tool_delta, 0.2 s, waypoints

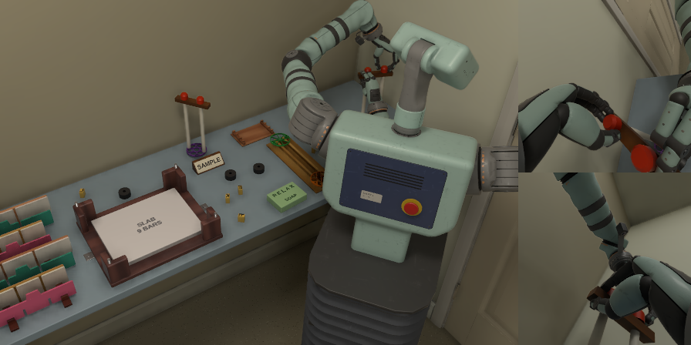R 346 1023 1656, -23 0 97, 0 -100 0, 2, tips 13 29 104, 13 48 106, 6 38 52. L 415 998 1669, -1 100 0, -99 -1 11, 21, tips 12 -24 104, 20 -57 105, 5 -57 105. Base. Camera 1221, 0 66 75, 100 0 0

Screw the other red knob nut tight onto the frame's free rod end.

R499499500500500500498t505529485i508466479m500500500 L500499500501500452505t500502500i500498500m500498500 B500500500
